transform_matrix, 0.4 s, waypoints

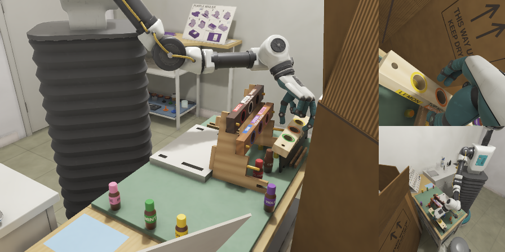R 537 -386 111, -20 -17 -97, 65 -76 0, 54, tips 15 12 124, 24 81 125, 6 81 125, -10 40 66, -21 39 60. Base. Camera 54 -1149 513, 19 88 -43, 98 -22 0
matrix: 0.737 0.646 -0.199 0.537 0.624 -0.763 -0.167 -0.386 -0.260 -0.001 -0.966 0.111; gripper: 0.054; thumb: 0.015 0.012 0.124; index: 0.024 0.081 0.125; middle: 0.006 0.081 0.125; ring: -0.010 0.040 0.066; little: -0.021 0.039 0.060
base: 0.000 0.000 0.000

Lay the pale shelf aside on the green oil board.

matrix: 0.737 0.646 -0.199 0.535 0.624 -0.763 -0.168 -0.393 -0.260 -0.001 -0.966 0.111
